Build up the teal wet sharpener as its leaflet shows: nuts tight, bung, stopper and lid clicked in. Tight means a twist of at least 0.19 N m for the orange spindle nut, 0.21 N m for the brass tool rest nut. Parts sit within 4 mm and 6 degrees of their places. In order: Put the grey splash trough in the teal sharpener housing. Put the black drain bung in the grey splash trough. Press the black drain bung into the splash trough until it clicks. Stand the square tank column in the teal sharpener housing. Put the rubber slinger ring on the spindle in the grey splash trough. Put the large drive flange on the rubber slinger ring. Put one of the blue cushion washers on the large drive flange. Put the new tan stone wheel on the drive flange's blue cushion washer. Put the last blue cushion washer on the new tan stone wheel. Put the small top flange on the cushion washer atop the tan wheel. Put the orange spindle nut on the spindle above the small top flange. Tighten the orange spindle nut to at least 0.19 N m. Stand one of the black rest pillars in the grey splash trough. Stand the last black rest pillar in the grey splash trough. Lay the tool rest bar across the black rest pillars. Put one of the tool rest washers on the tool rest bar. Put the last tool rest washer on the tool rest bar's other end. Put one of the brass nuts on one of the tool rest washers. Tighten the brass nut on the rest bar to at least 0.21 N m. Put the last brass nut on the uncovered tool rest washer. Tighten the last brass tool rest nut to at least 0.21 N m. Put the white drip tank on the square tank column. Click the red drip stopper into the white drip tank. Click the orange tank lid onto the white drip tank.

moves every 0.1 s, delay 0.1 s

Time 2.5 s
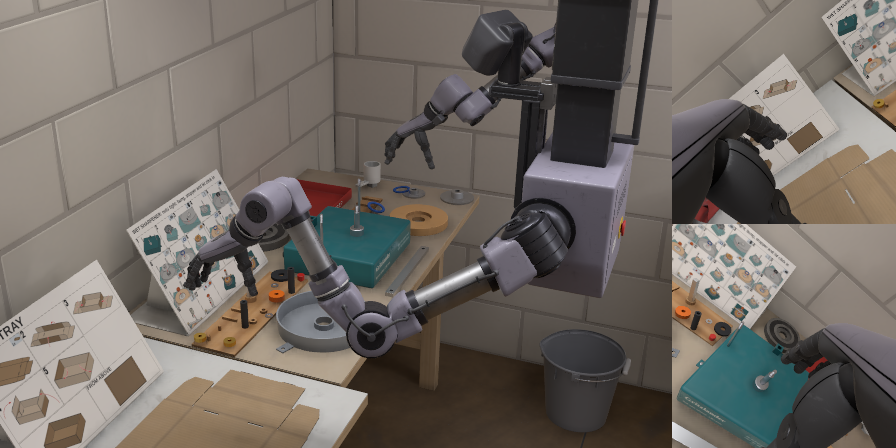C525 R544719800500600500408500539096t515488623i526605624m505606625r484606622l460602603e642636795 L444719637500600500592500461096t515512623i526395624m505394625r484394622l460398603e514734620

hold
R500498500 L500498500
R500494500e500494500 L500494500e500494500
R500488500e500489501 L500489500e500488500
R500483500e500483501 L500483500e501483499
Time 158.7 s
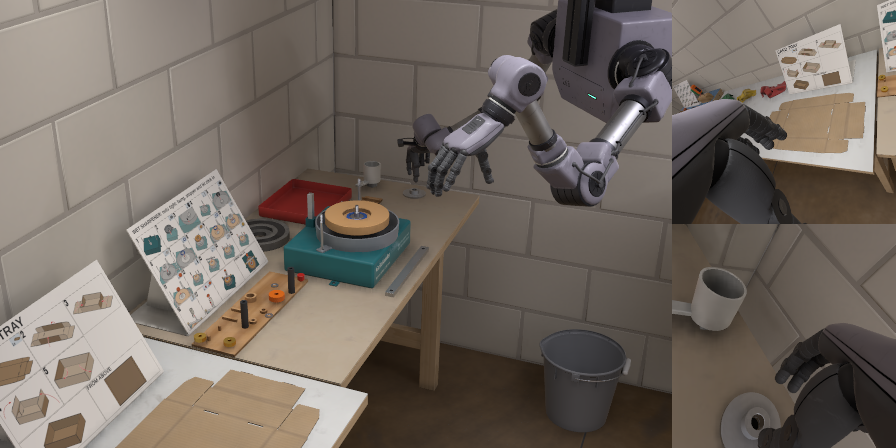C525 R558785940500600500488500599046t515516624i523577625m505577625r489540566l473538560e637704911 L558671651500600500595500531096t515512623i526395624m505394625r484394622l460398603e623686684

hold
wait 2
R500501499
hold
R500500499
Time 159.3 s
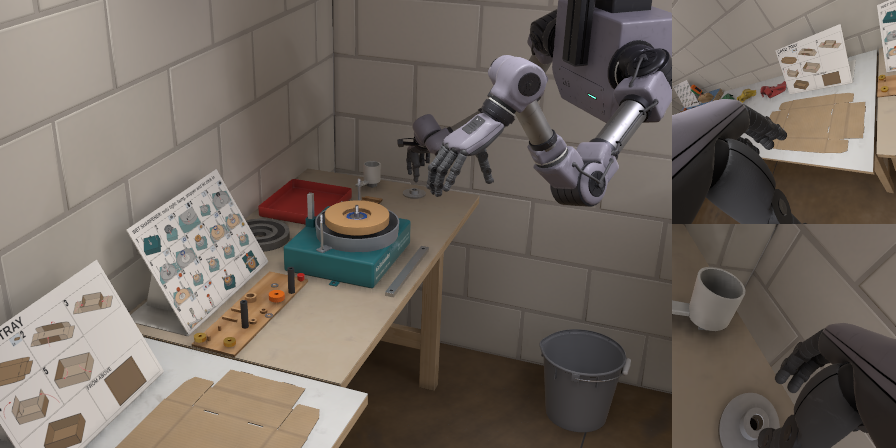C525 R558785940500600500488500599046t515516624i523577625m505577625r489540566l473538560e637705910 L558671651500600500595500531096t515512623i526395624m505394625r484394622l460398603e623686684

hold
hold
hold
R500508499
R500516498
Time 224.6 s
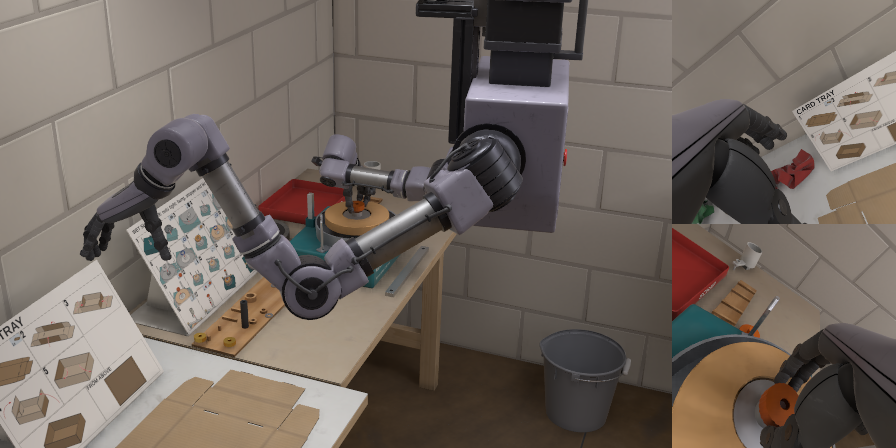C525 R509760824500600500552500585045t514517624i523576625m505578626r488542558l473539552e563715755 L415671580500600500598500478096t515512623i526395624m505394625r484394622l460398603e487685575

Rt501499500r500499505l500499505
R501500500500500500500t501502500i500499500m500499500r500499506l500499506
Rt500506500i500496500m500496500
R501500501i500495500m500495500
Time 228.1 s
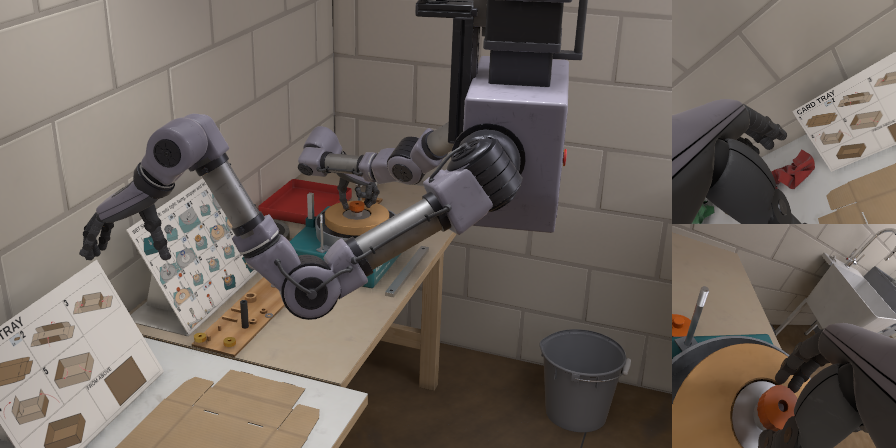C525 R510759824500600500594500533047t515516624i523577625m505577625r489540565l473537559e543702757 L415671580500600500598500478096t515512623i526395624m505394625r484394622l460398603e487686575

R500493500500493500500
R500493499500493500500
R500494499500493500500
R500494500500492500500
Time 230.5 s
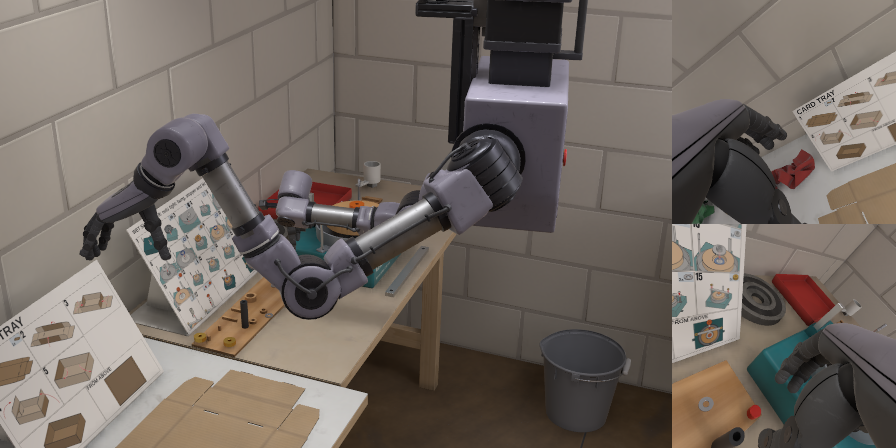C525 R466769775500600500493500600046t515516624i523577625m505577625r489540566l473537559e544721719 L415671580500600500598500478096t515512623i526395624m505394625r484394622l460398603e487686576

R497512493500496500500
hold
R500501499
hold
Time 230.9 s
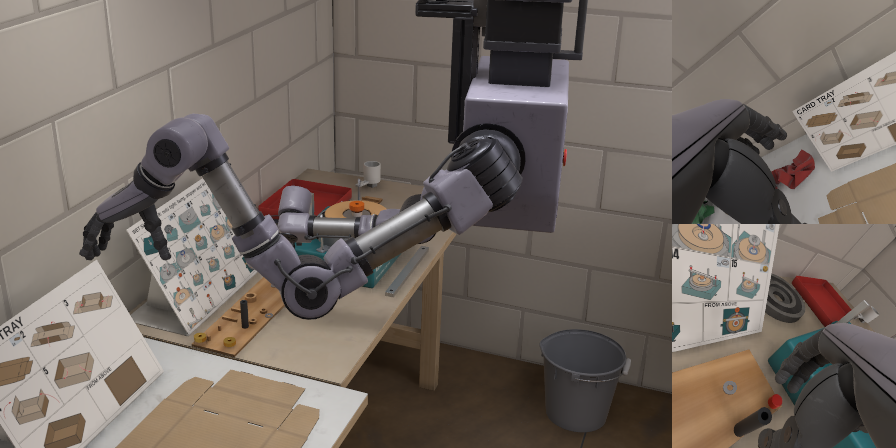C525 R465773773500600500488500599046t515516624i523577625m505577625r489540566l473537559e544721717 L415671580500600500597500478096t515512623i526395624m505394625r484394622l460398603e487686575

Rm500499500
R500503501t500504500i500496500m500495500
R500507501i500495500m500495500
R500509500t500504500m500495500
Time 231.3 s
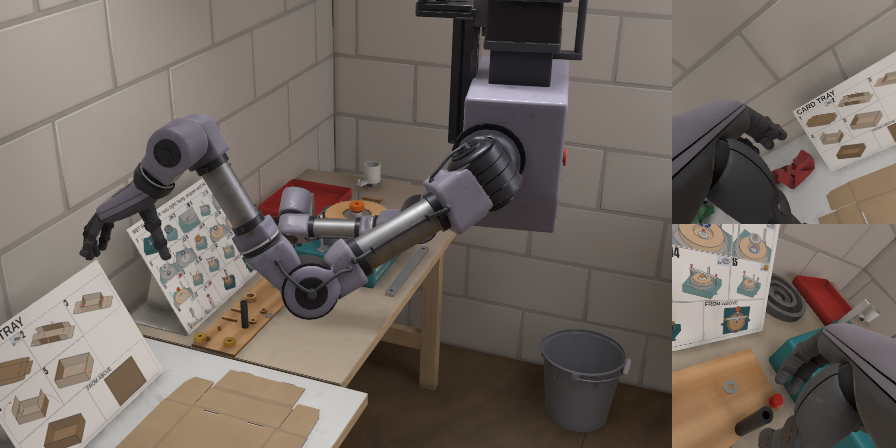C525 R465775773500600500488500599040t515518624i523574625m505573625r489540566l473537559e544721717 L415671580500600500598500478096t515512623i526395624m505394625r484394622l460398603e487686575

R500509500t500504500i500497500
R500512500t500499500i500499500m500499500
R500516500t501507499i500496499m500496498r500500499
R500518500t500501500i500499500m500500499r500499500
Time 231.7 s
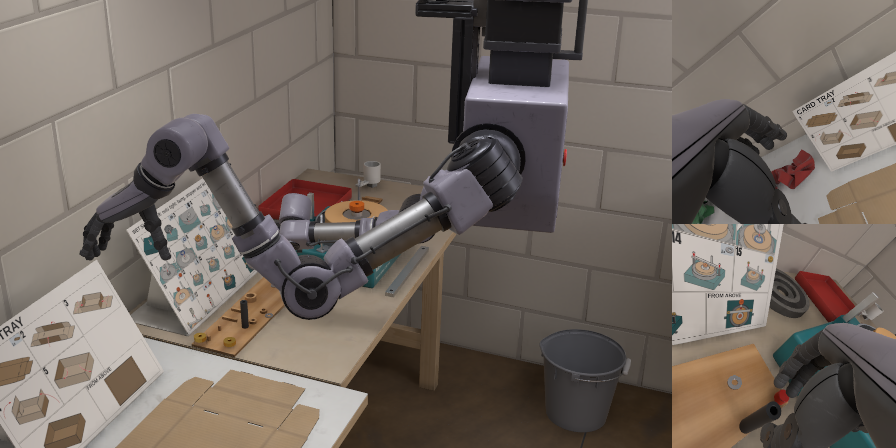C525 R465780773500600500488500599035t515521624i523571625m505570625r489540566l473537559e543721718 L415671580500600500598500478096t515512623i526395624m505394625r484394622l460398603e487686575

R500516500t500503500i500499500m500499500r500499500
R501511500t500508499i500496500m500497500r500500498l500501499
R501507500t500499501i500501501m500502501r500501500l500500501
R501505500t500498500i500501500m500502500l500500501
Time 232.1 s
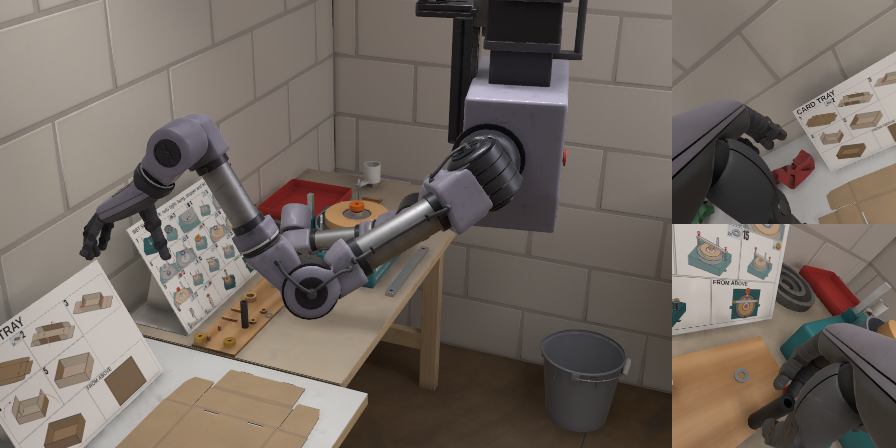C525 R465785773500600500488500599026t515527624i522568625m505568625r489540565l473538559e543721718 L415671580500600500598500478096t515512623i526395624m505394625r484394622l460398603e487686575

Ri500503500m500503501
R499500500t500498500r500500501
hold
Rm500499500
Rt500504500i500496500m500495500
Rt500505500m500494500
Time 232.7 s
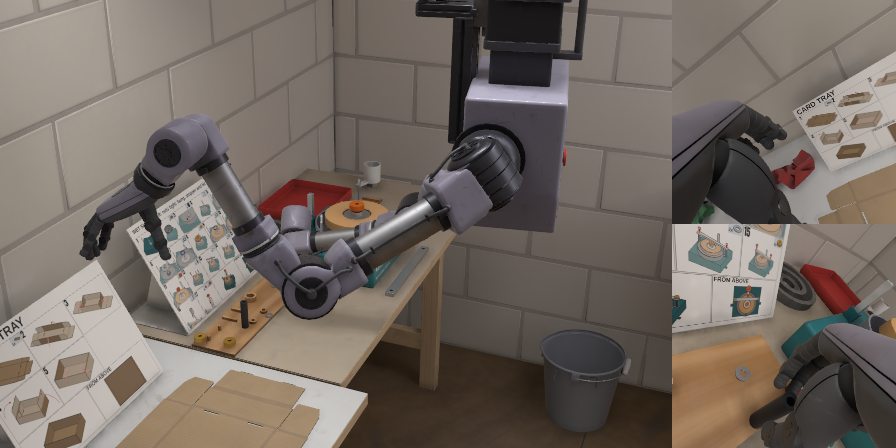C525 R465786773500600500488500599032t515523624i523570625m505570626r489540566l473537560e542720718 L415671580500600500598500478096t515512623i526395624m505394625r484394622l460398603e487686575

Ri500496500m500494500
Rt500504500i500495500m500494500
Rt500503500m500494500
Rt500503500i500495500m500494500
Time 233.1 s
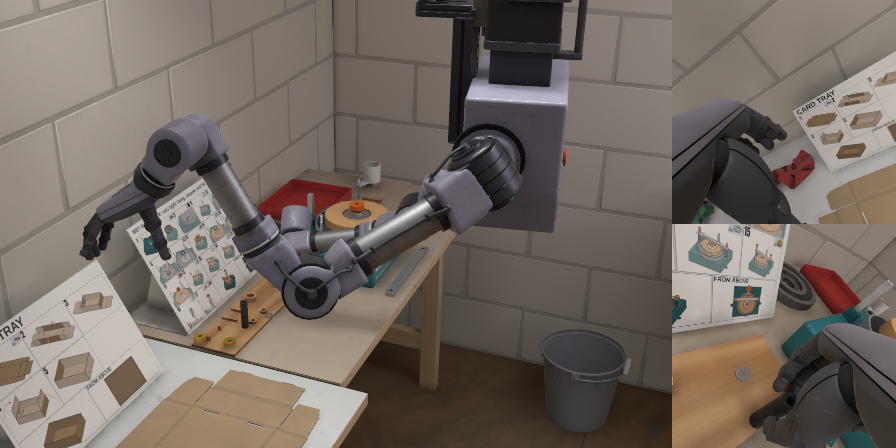C525 R465786773500600500488500599021t515528624i522565625m505563626r489540566l473537560e542720718 L415671580500600500598500478096t515512623i526395624m505394625r484394622l460398603e487686575

Rt500504500i500495500m500494499
Ri500495500m500494499
Rt500504500i500495500m500494500
Rt500499500i500495500m500500499
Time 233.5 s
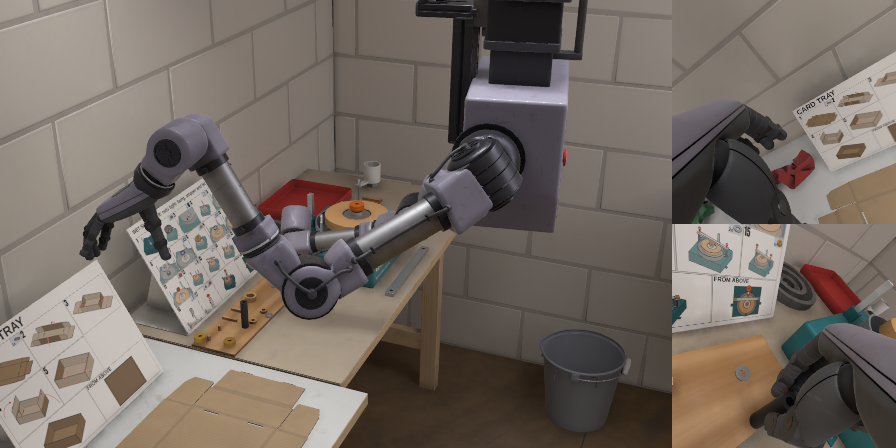C525 R465786773500600500488500599013t515531624i522559625m505557626r489540566l473537560e542720718 L415671580500600500598500478096t515512623i526395624m505394625r484394622l460398603e487686575

Ri500495500m500501499
Rt500504499i500499500m500497499
Rt501516496i500496498m500492498r500500498l500500498
Rt502521494i500494497m500490497r500500497
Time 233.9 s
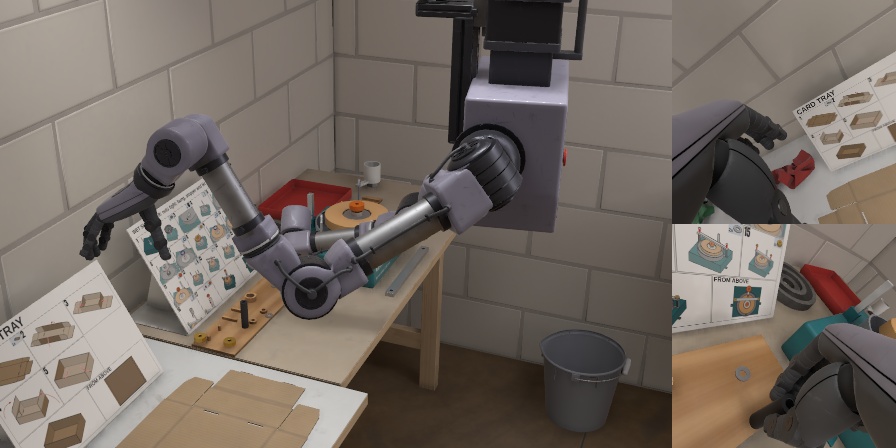C525 R465786773500600500488500599012t515530625i521557626m505556625r489540566l473537560e542720718 L415671580500600500598500478096t515512623i526395624m505394625r484394622l460398603e487686575

R500495500t502521493i499491496m500489495l500500497
R500488500t502520493i499490496m500488494r500500497
R501480502500497500500r500500497l500500498
R503473504500493500500l500500498
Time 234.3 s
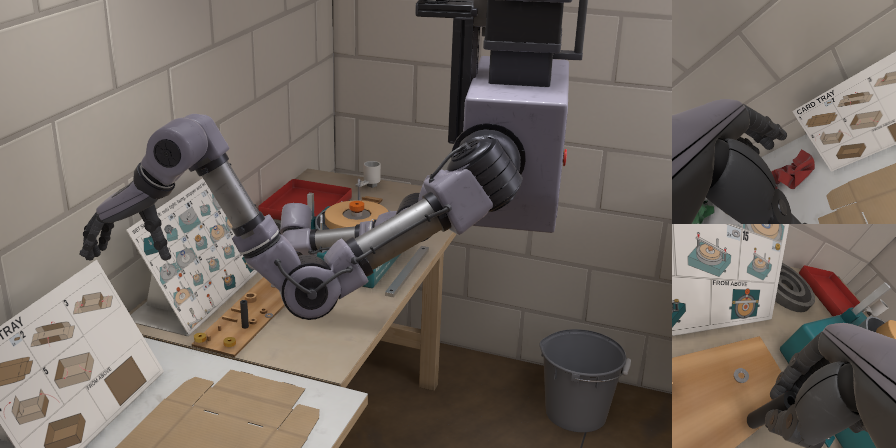C525 R465782773500600500488500599008t515533624i521557625m505556626r489540562l473537557e544721718 L415671580500600500598500478096t515512623i526395624m505394625r484394622l460398603e487686575

R507465509500491500500t501519493r500500497l500500498
R510458514500489500500t501520493l500500498
R512455519500489500500t502523492i499489496m500486493r500501497l500501498
R515454521500489500500t502525490i499487495m500485492r500501497l500501498
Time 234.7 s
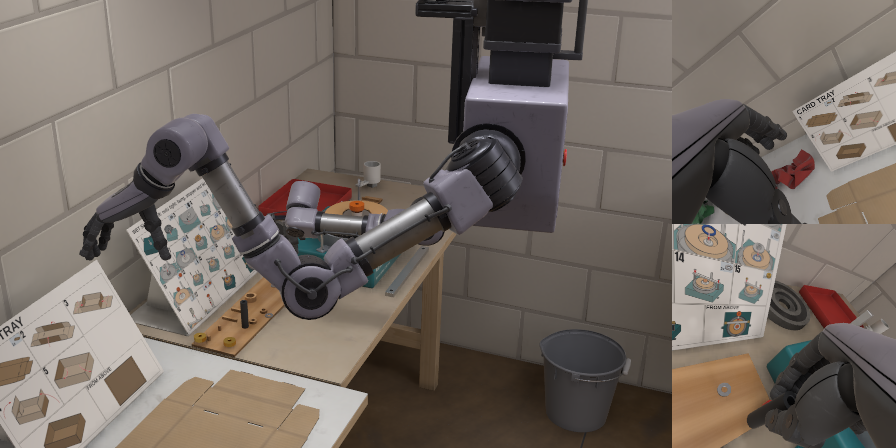C525 R468767777500600500474500596008t515533624i521557625m505556626r489540559l473537554e551724722 L415671580500600500597500478096t515512623i526395624m505394625r484394622l460398603e487685575

R516454521499489500500t502527489i499486494m500484491l500501498
R517455521499489499500r500501498l500501498
R517455523500488499500
R518457522500488500500r500501499l500501499
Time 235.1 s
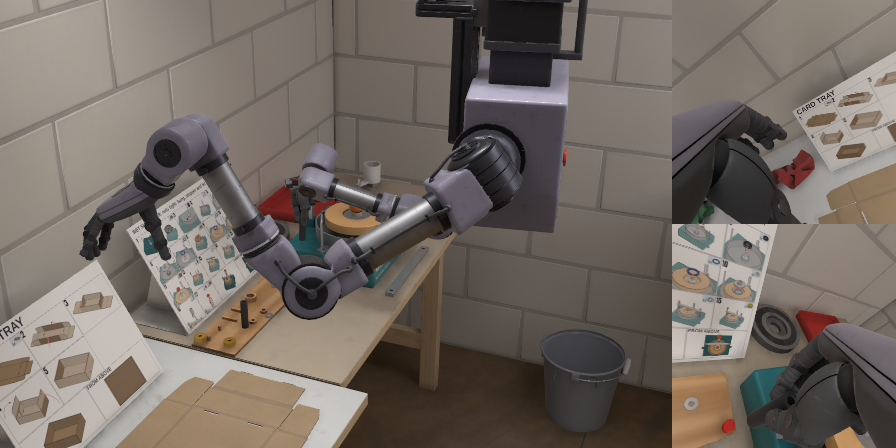C525 R475747786500600500458500591008t515533624i521556625m505555626r488542556l473539552e558723735 L415671580500600500597500478096t515512623i526395624m505394625r484394622l460398603e487685575

R519459522500487500500t503526489i499488495r500501500l500501499
R520462524500485500500t502525490
R516477519500485499500t503527489i499487495
R511494511500487499500
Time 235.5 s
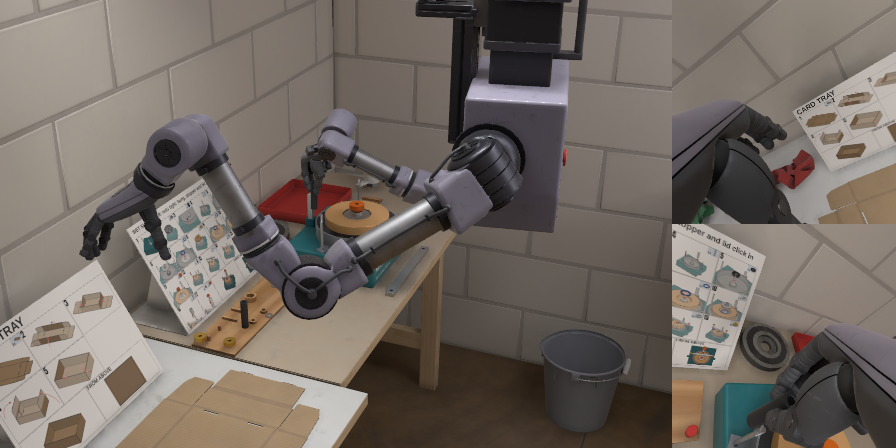C525 R483731796500600501441499580008t515533624i521556625m505555626r488543556l472540551e569717754 L415671580500600500597500478096t515512623i526395624m505394625r484394622l460398603e487685575

R505508505499491500500t502522492i499489496m500486492
R502513502t501518493i499491496m500487493
R500510501
hold
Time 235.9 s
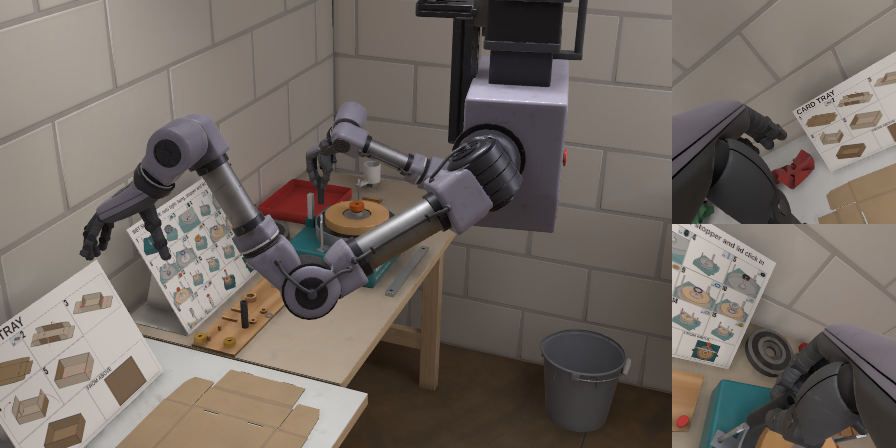C525 R485734798500600500432500573008t515533624i521556625m505555626r488543556l472540551e575716757 L415671580500600500598500478096t515512623i526395624m505394625r484394622l460398603e487685575

R500501500
hold
hold
R499501500501500499500
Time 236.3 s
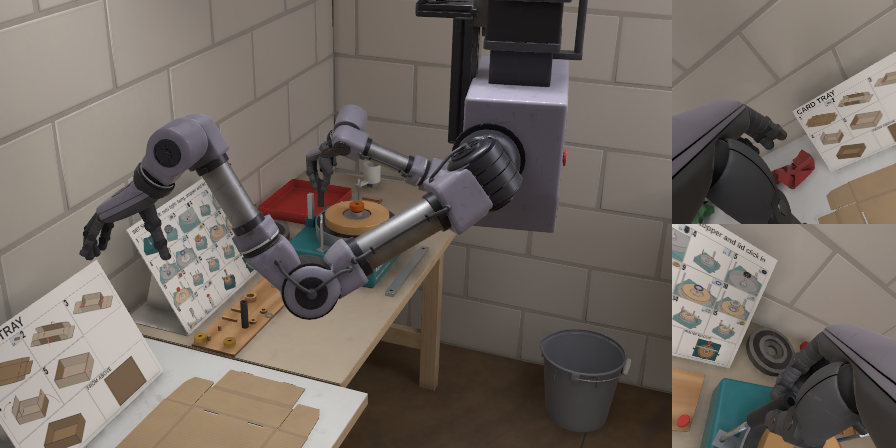C525 R485734798500600500432500574008t515532624i521556625m505555625r488543556l472540551e575716757 L415671580500600500598500478096t515512623i526395624m505394625r484394622l460398603e487686575

R499501500502500499500
R499501500503500499500
R500502500503500498500
R499505500
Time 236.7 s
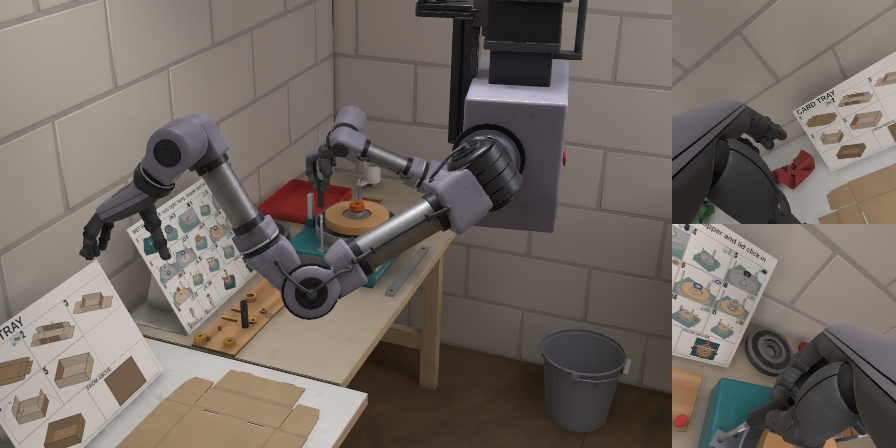C525 R485735798502600503432499574008t515532624i521556625m505555625r488543556l472540551e573717755 L415671580500600500598500478096t515512623i526395624m505394625r484394622l460398603e487686575

R499508500501500499500
R500510500501500500500
R500511500
R500510500
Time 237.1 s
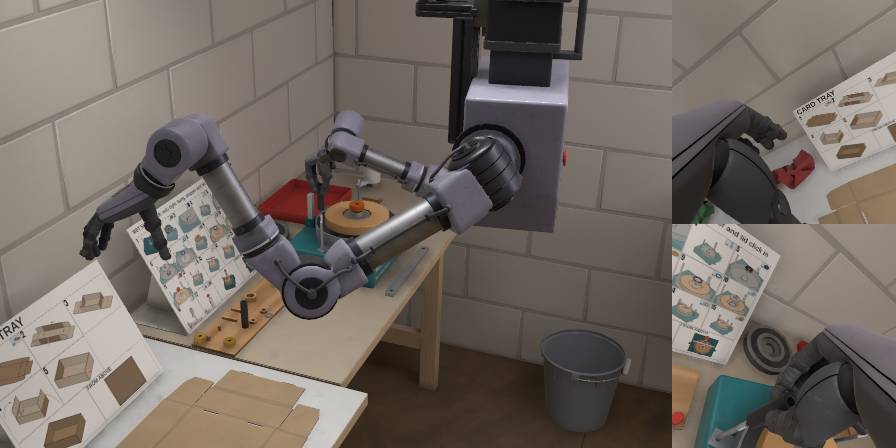C525 R485738798503600505432498574008t515532624i521556625m505555625r488543556l472540551e573719753 L415671580500600500598500478096t515512623i526395624m505394625r484394622l460398603e487686575

R500509500
R501508500
R501508500t501519494i499492498m500487493
R500509500
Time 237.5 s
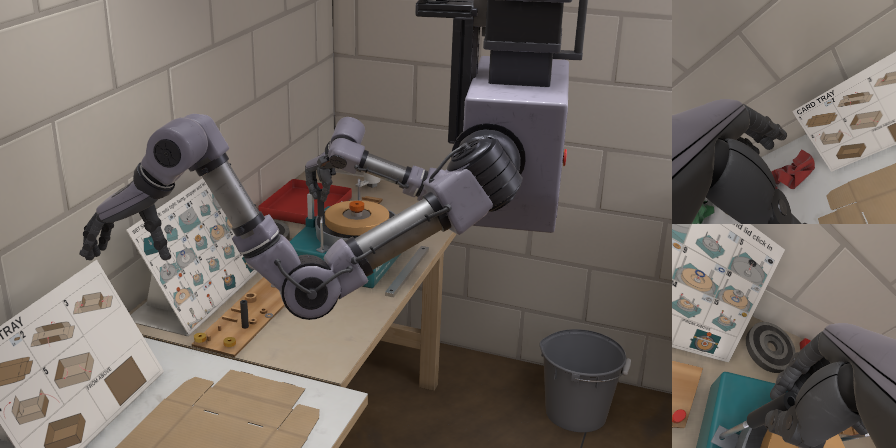C525 R485742798503600505432498574008t515532624i521556625m505555625r488543556l472540551e574720751 L415671580500600500598500478096t515512623i526395624m505394625r484394622l460398603e487686575

R500511500
R500513500
R500515500
R500519500
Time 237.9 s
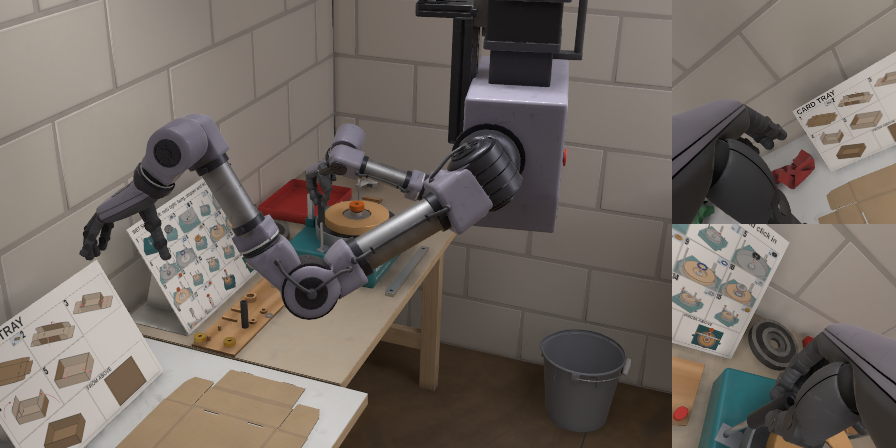C525 R485747798503600505432498574008t515532624i521556625m505555625r488543556l472540551e574721749 L415671580500600500598500478096t515512623i526395624m505394625r484394622l460398603e487686575

R500523500
R500527500
R500527500
R500526500
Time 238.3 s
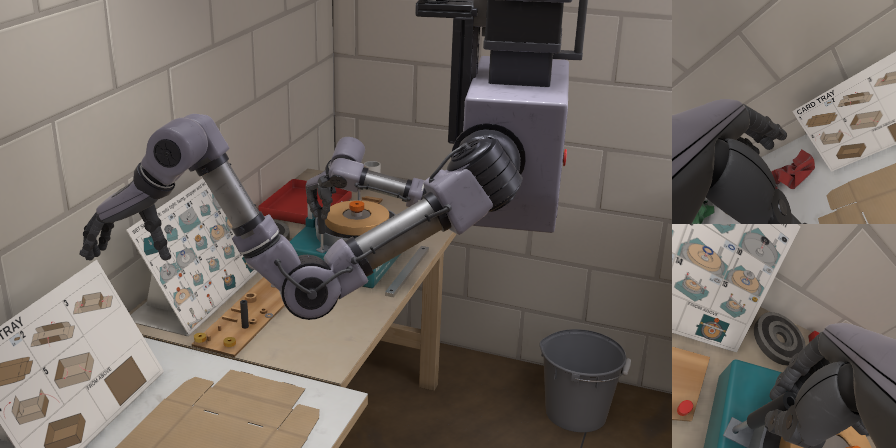C525 R485757798503600504432499574008t515532624i521556625m505555625r488543556l472540551e575723746 L415671580500600500598500478096t515512623i526395624m505394625r484394622l460398603e487686575

R500523500
R500517500
R500511500
R500507500
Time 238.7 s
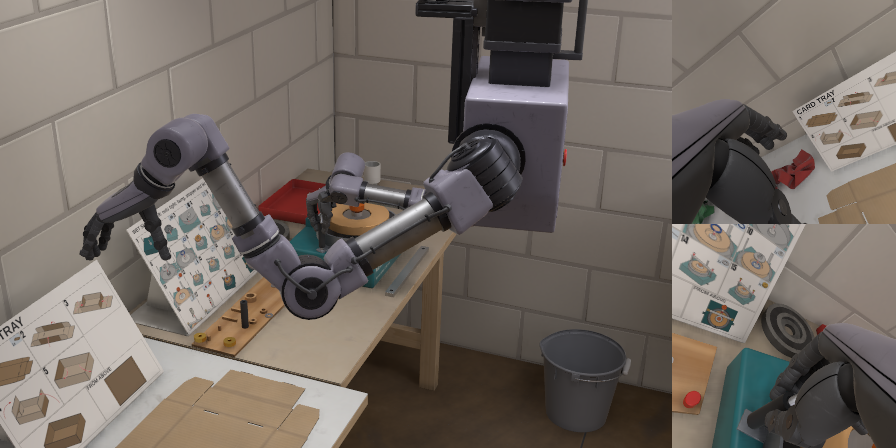C525 R485766798503600505432499574008t515532624i521556625m505555625r488543556l472540551e574724744 L415671580500600500598500478096t515512623i526395624m505394625r484394622l460398603e487686575

hold
Rt501522492i499491496m500486491
Rt501525491i499490496m500485491
Rt501524491
Rt501511497i500496499m500493497
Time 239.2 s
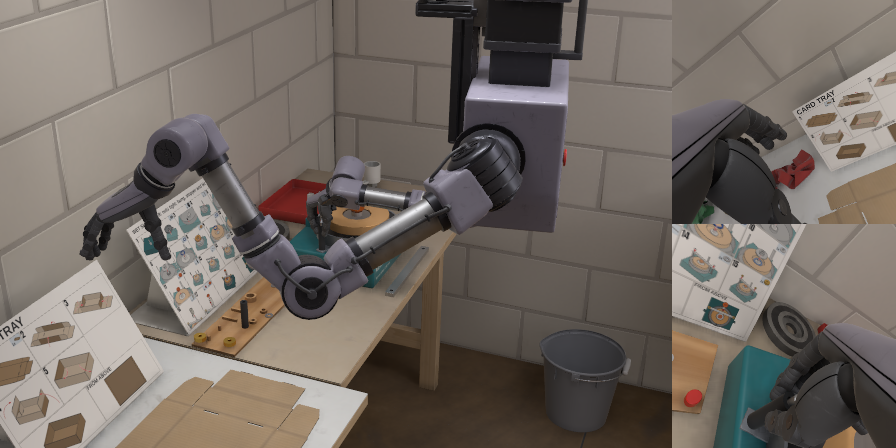C525 R485767798503600505432498574008t515532624i521556625m505554625r488543556l472540551e574724743 L415671580500600500598500478096t515512623i526395624m505394625r484394622l460398603e487686575

Rt501500500i500501500m500500501
Rt500499500m500501500
Ri500501500
Rt500499500i500501500m500501499
Rt500499500i500502500m500502500
Rt500495500i501507500m500507500r500499502l500499501
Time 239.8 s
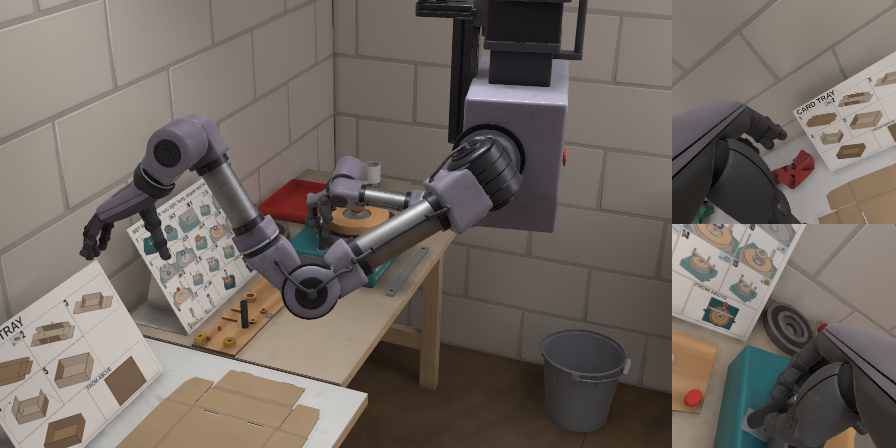C525 R485767798503600505432498574013t515529625i521558625m505556625r488543556l472540551e574724743 L415671580500600500598500478096t515512623i526395624m505394625r484394622l460398603e487686575

Rt500492500i501513500m500514500r500499505l500499504
Rt500491500i501512500m500514500r500497506l500499505
Rt500495500m500509500r500498507l500500505
Rt500499500i500502500m500503500l500499505
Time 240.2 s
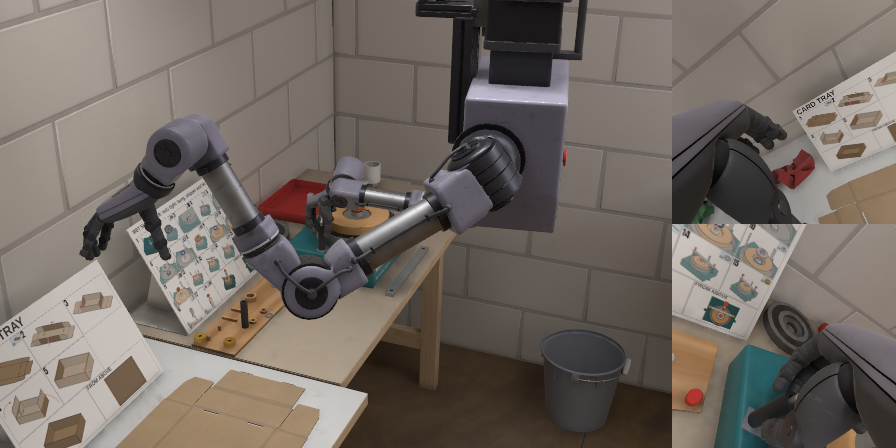C525 R485767798503600505432498574034t515521625i523570625m505570625r489541561l473539555e574724743 L415671580500600500598500478096t515512623i526395624m505394625r484394622l460398603e487685575

Rt500502500r500500503
R500494500m500499500r500500502
R500486500
R500481500l500500501
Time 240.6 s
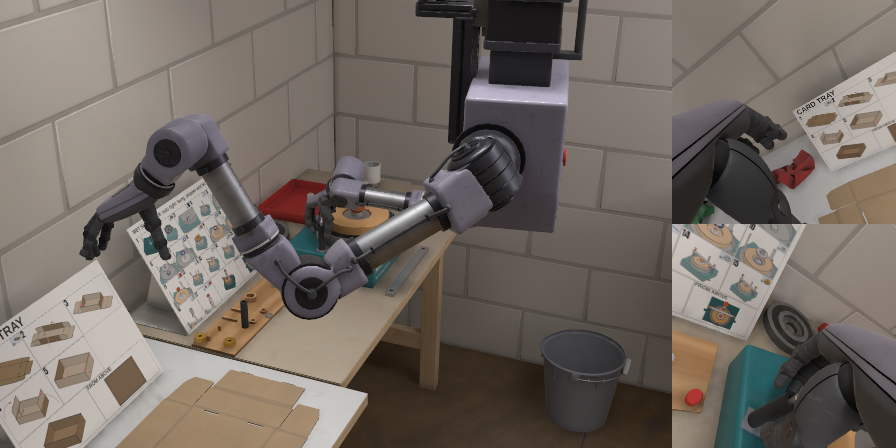C525 R485766798503600505432498574034t515522625i523571625m505571625r489540565l473538559e575724744 L415671580500600500598500478096t515512623i526395624m505394625r484394622l460398603e487685575

R499480499500499500500
R493480494500495500500
R485480488501490500500
R476485480500486500500
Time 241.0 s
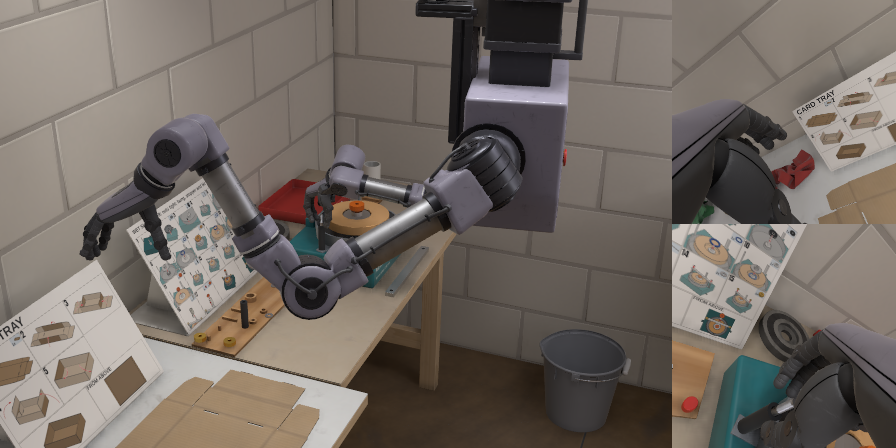C525 R483757796502600505429498570033t515523625i523571625m505571625r489540566l473538560e573723745 L415671580500600500598500478096t515512623i526395624m505394625r484394622l460398603e487686575

R471492471499483500500
R469500465498482500500
R469507461498481499500
R470511458498481499500
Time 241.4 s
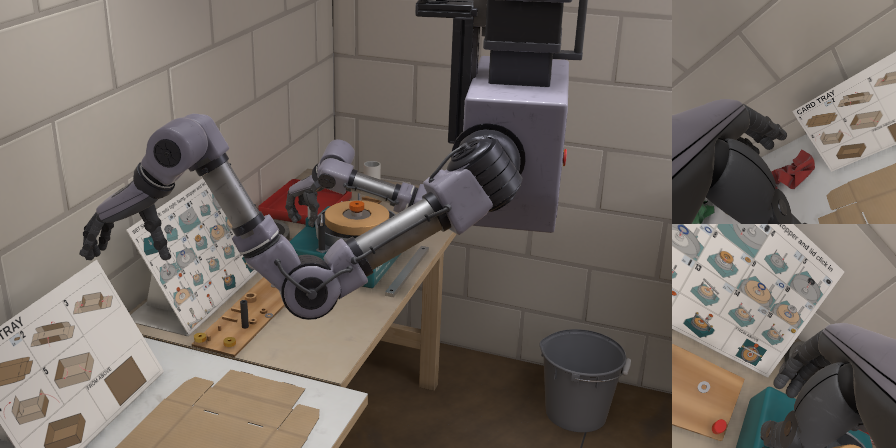C525 R471755784501600505414499550033t515523625i523571625m505571625r489540566l473538560e563724737 L415671580500600500598500478096t515512623i526395624m505394625r484394622l460398603e487686576

R470513457498482500500
R471515457499482501500
R473516457499483500500
R474516457498483500500
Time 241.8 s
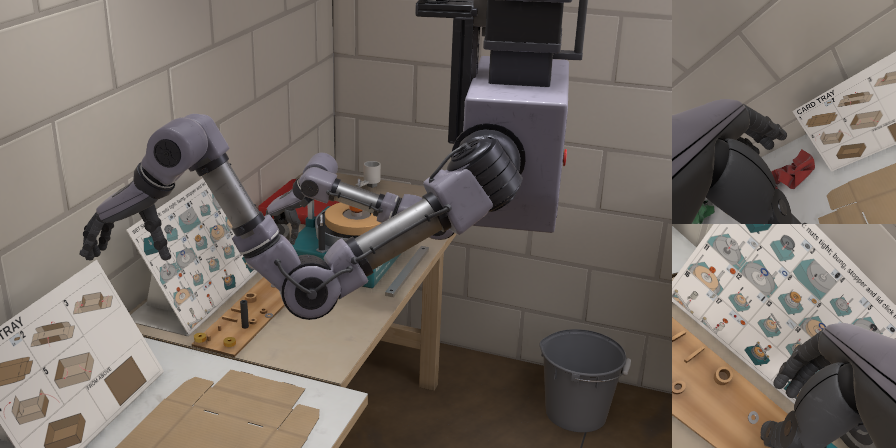C525 R457761763501600503403500522033t515523625i523571625m505571625r489540566l473538560e554725725 L415671580500600500598500478096t515512623i526395624m505394625r484394622l460398603e487686576

R474516456498483500500
R474515457499483501500
R475515456499483501500
R477515458499484500500
